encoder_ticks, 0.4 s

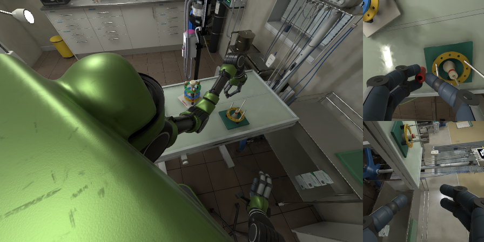R joints -25 -35 144 0 -68 1, 408 -72 197, 90 40 -17, 16 7 99, 49, tips 0 -34 145, 12 33 146, -12 33 146. L joints 14 40 82 26 -97 137, 684 339 211, -8 7 -99, 80 -60 -10, 3, tips 0 9 145, 12 -13 147, -12 -8 146. Torso joints 655. Base. Head 52 57. Camera 76 56 812, 34 43 -84, 79 -62 0
1766,1645,3684,2045,1274,2056,49,0,-34,145,12,33,146,-12,33,146,2212,2499,2975,2344,943,3612,3,0,9,145,12,-13,147,-12,-8,146,655,0,0,2048,2639,2692

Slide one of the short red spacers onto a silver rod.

1766,1644,3684,2045,1275,2056,49,0,-34,145,12,33,146,-12,33,146,2135,2644,2711,2385,1008,3464,0,0,4,143,12,-7,146,-12,-4,145,655,0,0,2048,2638,2692
